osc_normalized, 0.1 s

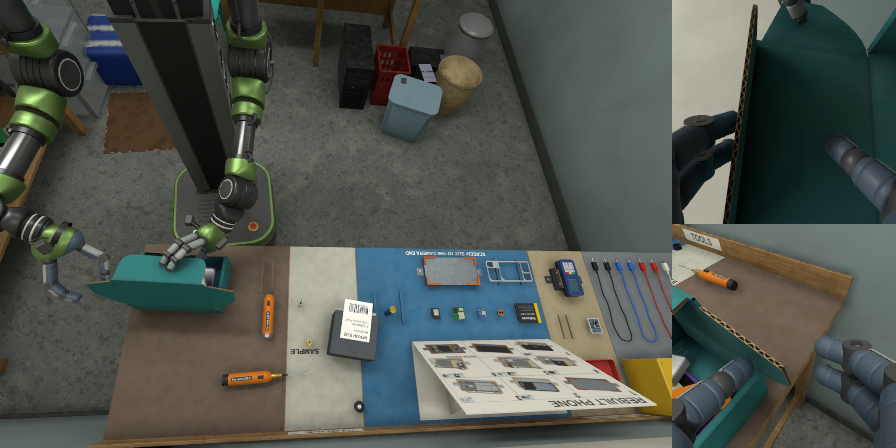R 582 -174 163, 78 38 -50, 47 -88 7, 45, tips 0 -32 146, 12 30 146, -12 30 146. L 563 5 162, 71 -70 10, 13 -1 -99, 62, tips 0 39 146, 12 -39 146, -12 -40 146. Base. Camera 819 251 958, -38 17 -91, 15 98 12

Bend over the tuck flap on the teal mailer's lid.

[0.000, 0.000, 0.000, 0.000, 0.000, 0.000, 0.29, 0.000, 0.000, 0.000, 0.000, 0.000, 0.000, 0.000, 0.000, 0.000, -0.011, 0.006, 0.003, 0.016, 0.047, -0.001, 0.27, 0.000, 0.000, 0.000, 0.000, 0.000, 0.000, 0.000, 0.000, 0.000, 0.000, 0.000, 0.000]
